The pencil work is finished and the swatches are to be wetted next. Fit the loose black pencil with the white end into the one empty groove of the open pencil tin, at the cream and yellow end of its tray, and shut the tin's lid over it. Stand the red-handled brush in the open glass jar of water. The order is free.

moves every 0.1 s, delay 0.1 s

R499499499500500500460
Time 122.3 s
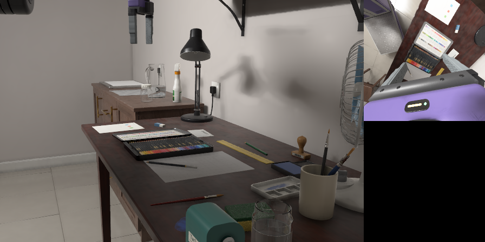C512 R464501592500600500539500592110e397446542

R500502496500500500460
R502506492500500500460
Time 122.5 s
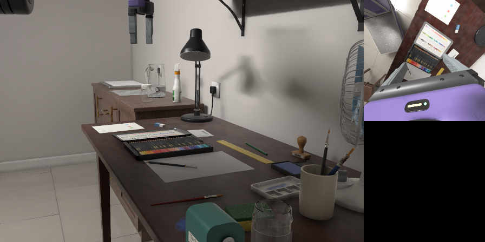C512 R464501592500600500539500592104e397446541

R506515484500500500460
R510526476500499500460
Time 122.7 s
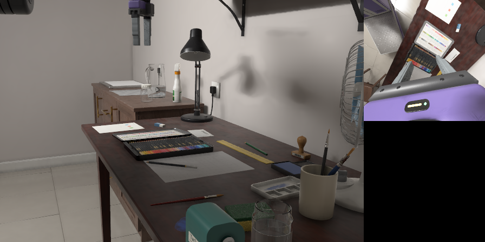C512 R465503590500600500539500592069e396447542

R512535468500499500470e490515502
R514541462500499500500e491516502
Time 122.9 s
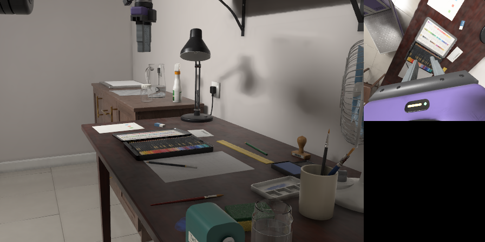C512 R468510584500600500539500592030e395450542

R516544460500498500500e496519503
R516545460e498522503
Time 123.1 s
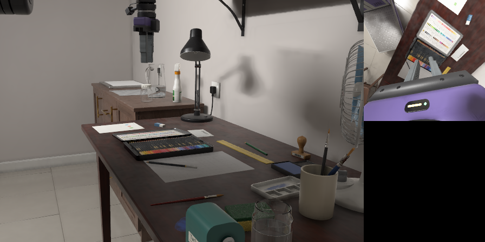C512 R471520576499600500538500593030e393453543

R516545459500499499500e502521503
R516545459
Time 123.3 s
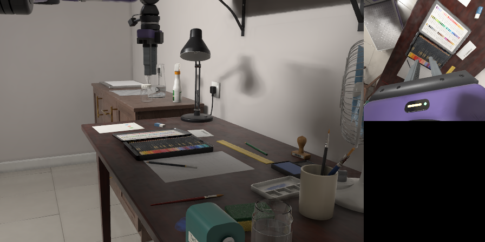C512 R475530567500600500537500593030e393458543

R516544459499499500500
R517544459499498500500
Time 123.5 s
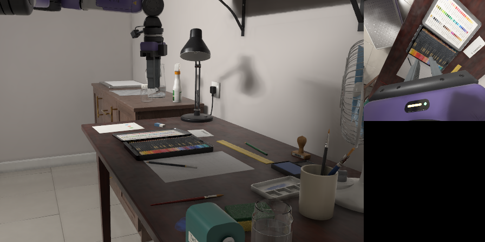C512 R478541558500600500536500593030e394463544

R516544460
R516545460500499499500e518523501
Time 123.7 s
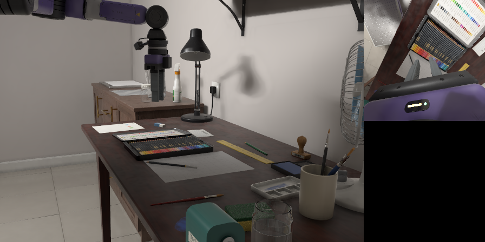C512 R481548551500600500535500594030e397469545

R516545460e521523500
R516544459500499500500
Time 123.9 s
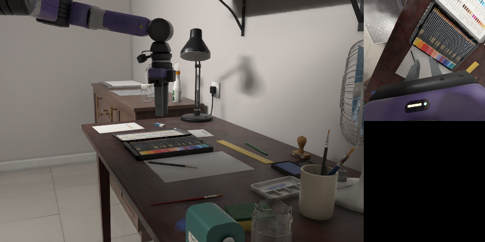C512 R485561540500600500534500594030e401474545

R515546462500498500500
R513549467
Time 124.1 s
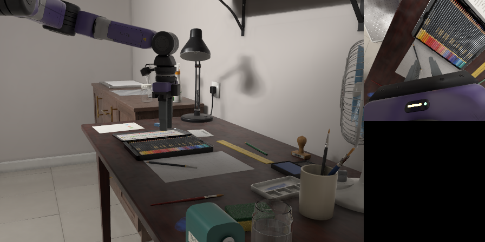C512 R489571531500600500533500594030e406480544

R510544475
R506535483
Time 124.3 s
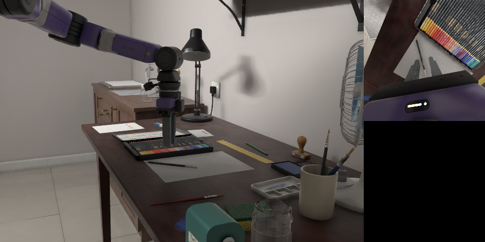C512 R491583525499600500532500595030e411488543

R502522491e507512496
R501510497
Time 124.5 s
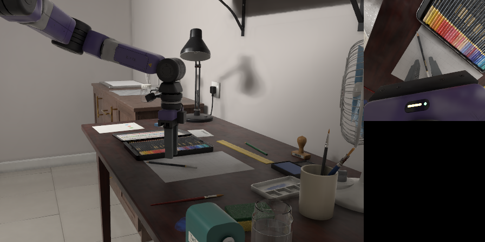C512 R492590522500600500532500595030e414494542

hold
hold
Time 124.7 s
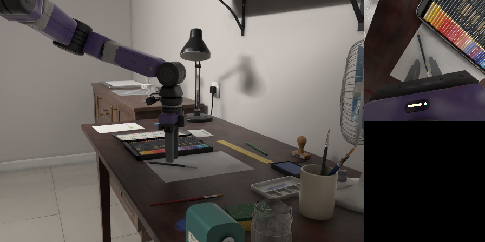C512 R493591521500600500532500595030e415495541

hold
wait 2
R499497499
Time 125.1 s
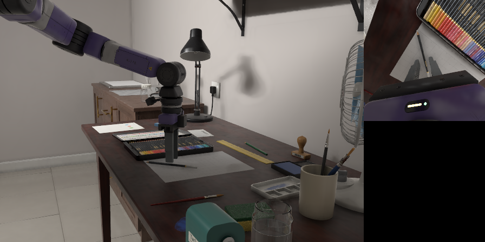C512 R493591521500600500532500595030e415495541

hold
hold
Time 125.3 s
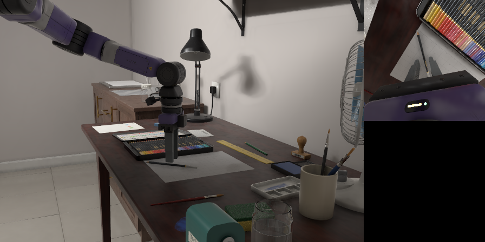C512 R493591521500600500532500595030e415495541

R499500499
R498503500
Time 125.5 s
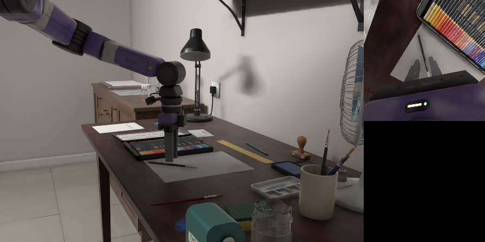C512 R493591521500600500532500595030e414495541

R497507500
R498509500
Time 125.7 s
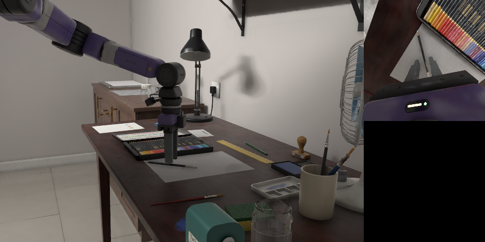C512 R492592522500600500532500595030e414495541

R499508499
R500505499
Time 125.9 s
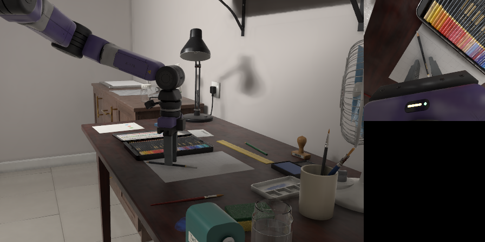C512 R492595522500600500532500595030e414497541

R500503499
R499502500
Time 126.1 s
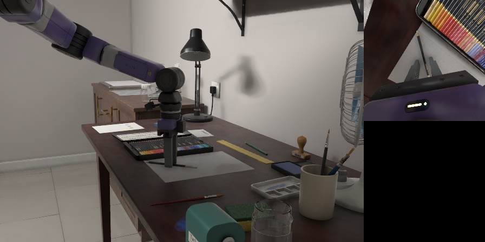C512 R492596522500600500532500595030e414498541

hold
hold
R499499499
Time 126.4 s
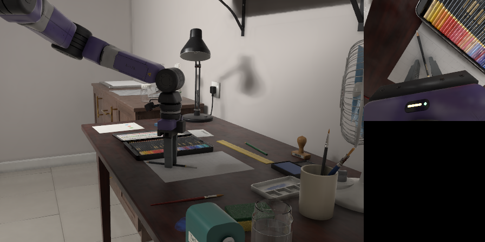C512 R492596522500600500532500595030e414498540

R499498499500499500490
R500498500500499500490
R500498500500500500490
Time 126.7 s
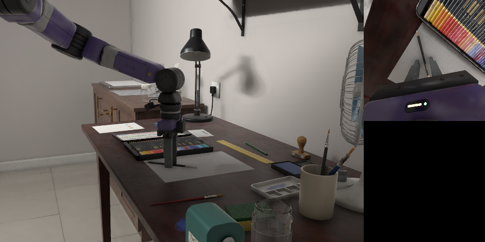C512 R492596522500600500532500595026e414498541

R500498499500501500480
hold
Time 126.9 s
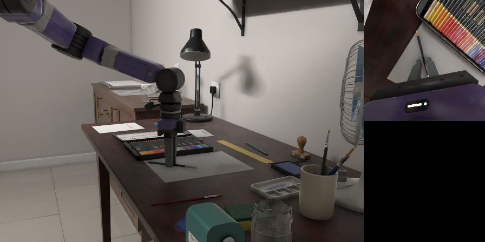C512 R492596522500600500532500595018e414498541

hold
hold
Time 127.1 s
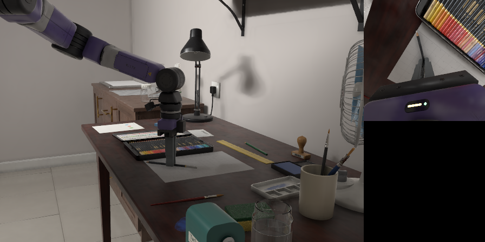C512 R492596522500600500532500595006e414498541

hold
R498489500
R496479502500502500500
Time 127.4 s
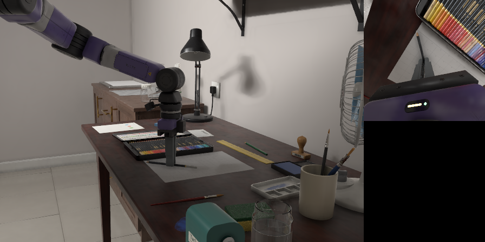C512 R492595522500600500532500595006e414498541

R490472509500506500500
R483471515500512500500
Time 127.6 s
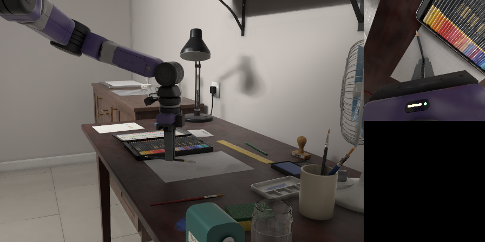C512 R491590523500600500535500594006e413495541

R474481525500519500500e474478505
R467493533500524500500e468481503
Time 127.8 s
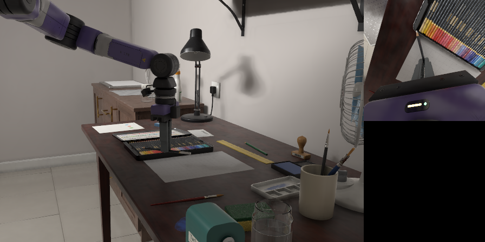C512 R487584527500600500545500589006e408491543

R461498537500527500500e464484501
R459499539500529500500e464486499
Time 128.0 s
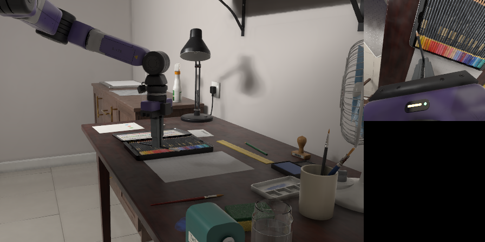C512 R479583535500600500561500579006e401486544

R461499538500528500500e466488497
R464499535501526500500e473489497
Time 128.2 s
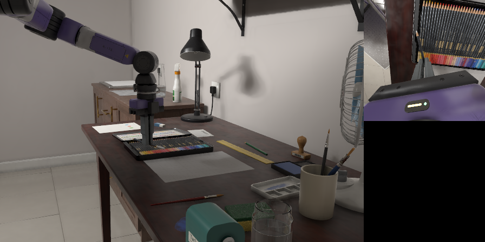C512 R470584544500600500577500564006e393483544

R471503528501521500500
R480506519500515500500
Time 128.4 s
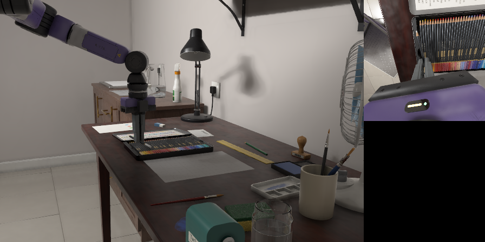C512 R463584552500600500588500548006e387480543

R488505511501509501500
R495505504501504500500
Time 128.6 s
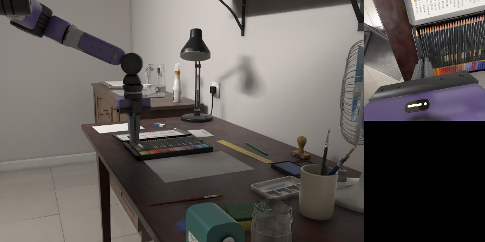C512 R459586555500600500592500540006e383481542

R499504501
R499502499500500500500
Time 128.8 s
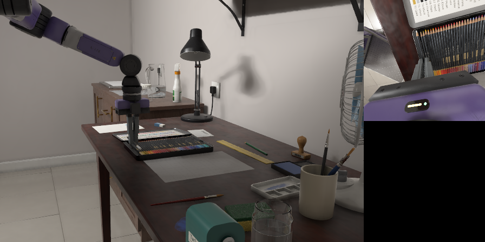C512 R458587556500600500593500538006e383481542

R500500499
hold
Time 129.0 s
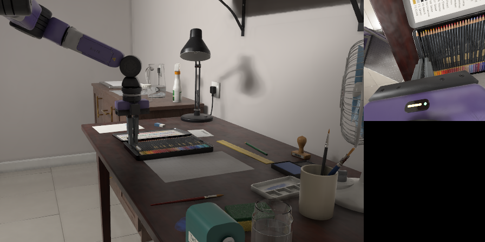C512 R458587556500600500593500538006e383482542

R500499499
hold
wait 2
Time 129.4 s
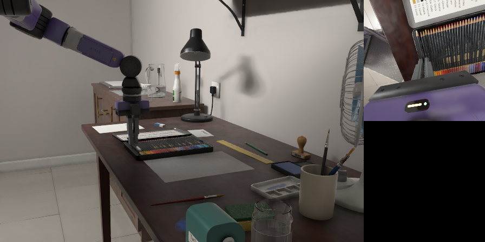C512 R458587556500600500593500538006e383482542

R500499499
hold
R500499499
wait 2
R500502500
R500504501
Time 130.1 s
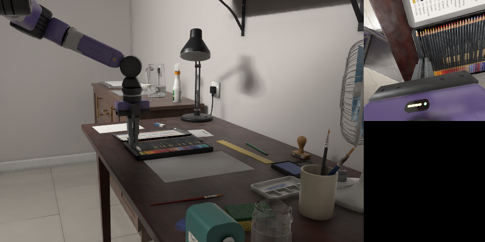C512 R459588556500600500593500538006e383482542

R500505500
R500504499
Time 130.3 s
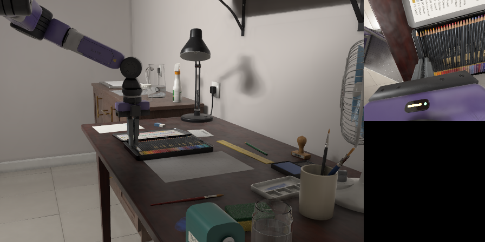C512 R459589556500600500593500538006e383483542

R500502500
R499500500500500500510
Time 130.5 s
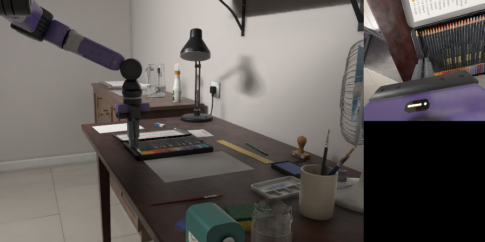C512 R459590556500600500593500538006e384484542

R499500499500500500507
hold
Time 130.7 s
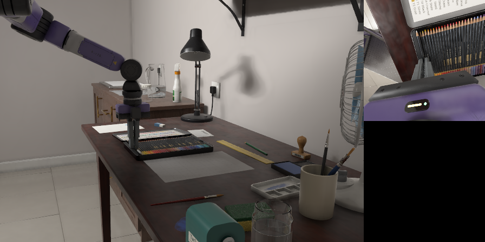C512 R459590556500600500593500538012e384484542

hold
R500498500
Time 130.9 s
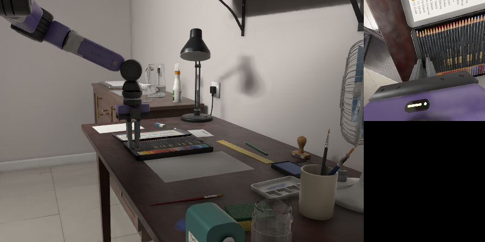C512 R459591556500600500593500538013e384484542

hold
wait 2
R499494499
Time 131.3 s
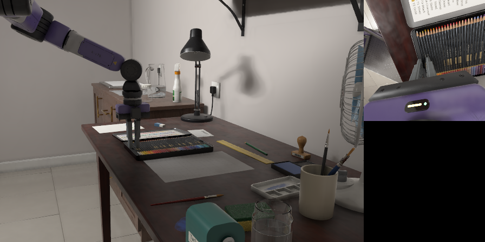C512 R459591556500600500593500538013e384484542

R499488501
R496485507
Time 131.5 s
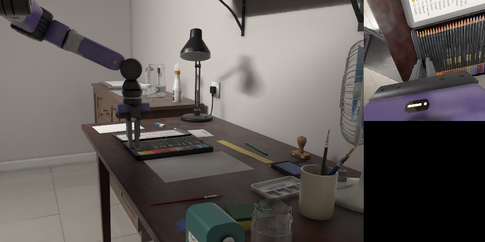C512 R459589556500600500593500538013e384484542

R492486514499500499500
R485491526
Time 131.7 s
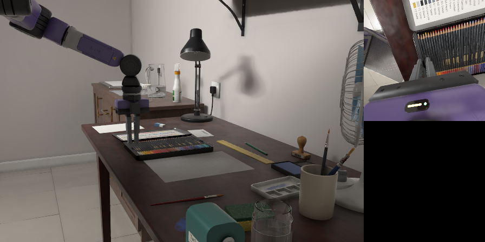C512 R458586559500600500593500538013e383482542

R480497537498500500500e494500498
R477500545498500499500e497502499
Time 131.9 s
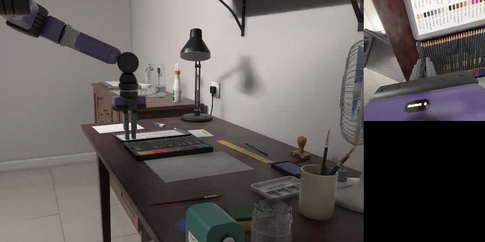C512 R454585566501600499593500538013e380481542

R474501550498500499500
R473501551498500499500
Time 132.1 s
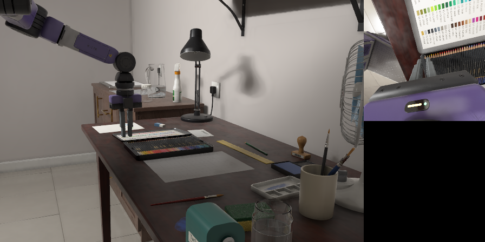C512 R451585573501600497593500538013e380481541

R473500551
R473500550499500499500
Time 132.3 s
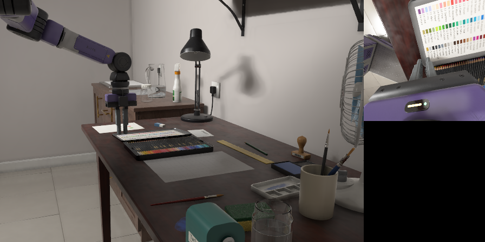C512 R443586588502600495593500538013e380484541

R475501548498501499500
R479504541
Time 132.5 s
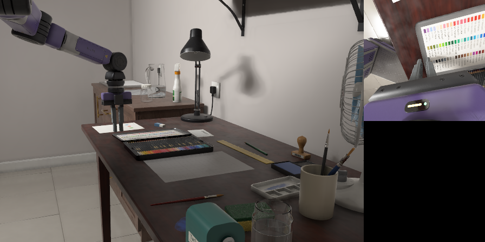C512 R438586599503600493593500538013e383487541

R484506532500500500500
R489506520
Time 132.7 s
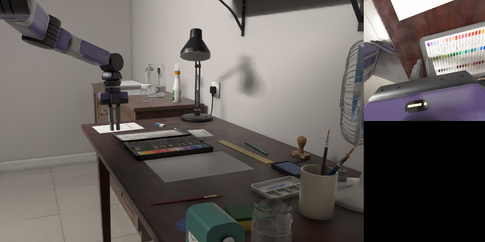C512 R434587607503600492593500537013e390491542

R494506510
R498504504
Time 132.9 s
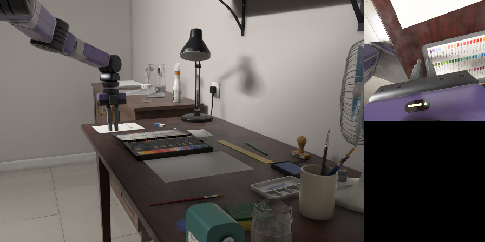C512 R432588611504600491593500537013e397493542

R500502501
hold
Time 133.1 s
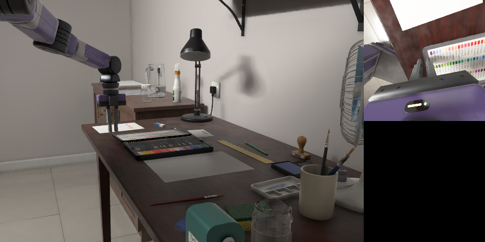C512 R431590612503600492593500537013e399494542

hold
hold
R499503499
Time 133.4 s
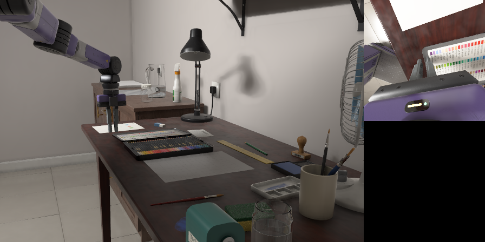C512 R431590612503600492593500537013e399495542

R499507499
R500508499
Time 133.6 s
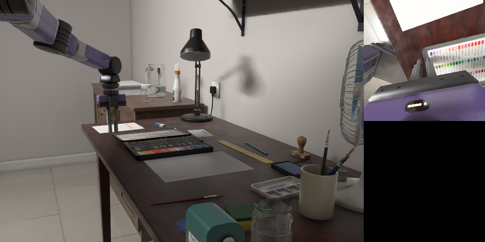C512 R431591612503600492593500537013e399495542

R500507499
R500504499
